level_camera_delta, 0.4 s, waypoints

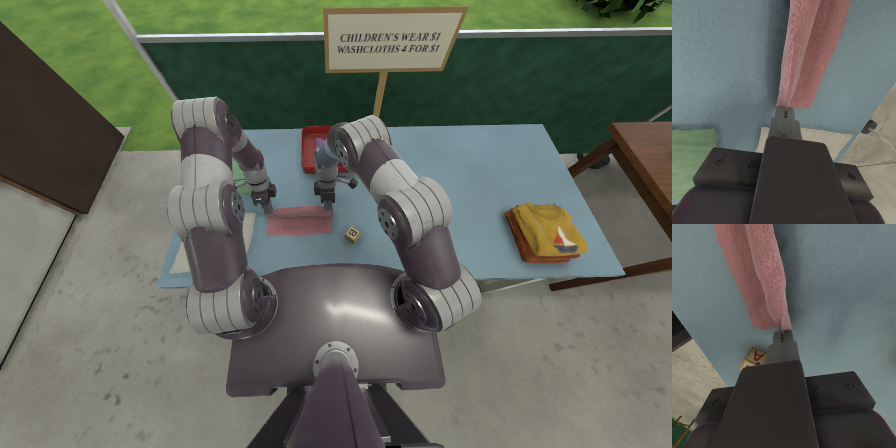R -28 769 429, 0 98 -20, -3 20 98, 2. L -254 770 419, 1 98 -21, 2 -21 -98, 2. Base. Camera 843, 0 91 42, 100 0 0

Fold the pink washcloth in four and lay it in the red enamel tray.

R499531525495500500498 L499531526495500500498 B500500500
